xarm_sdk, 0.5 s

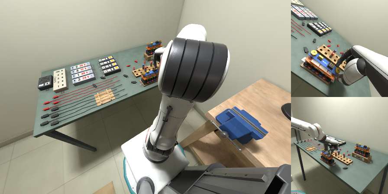R 489 -317 117, 8 0 -100, 100 1 8, 11, tips 12 44 176, 32 88 178, 10 63 99, -14 58 88, -31 58 80. Base. Camera 3 116 589, 50 -32 -80, -54 -84 0
arm.set_servo_cartesian([489.1, -317.0, 116.6, 175.7, 0.3, 90.6])
arm.set_gripper_position(69)
arm.move_thumb(11.6, 43.5, 176.3)
arm.move_index(32.0, 88.4, 178.4)
arm.move_middle(9.7, 63.3, 99.0)
arm.move_ring(-14.1, 58.0, 88.5)
arm.move_little(-30.9, 57.8, 79.5)
base.move(0.0, 0.0, 0.0)

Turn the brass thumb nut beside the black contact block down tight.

arm.set_servo_cartesian([489.1, -317.1, 116.6, 175.7, 0.3, 90.6])
arm.set_gripper_position(0)
arm.move_thumb(16.3, 66.3, 174.3)
arm.move_index(31.4, 65.8, 173.3)
arm.move_middle(9.7, 63.2, 98.1)
arm.move_ring(-14.1, 58.0, 88.6)
arm.move_little(-30.5, 57.8, 79.5)
base.move(0.0, -0.1, 0.0)
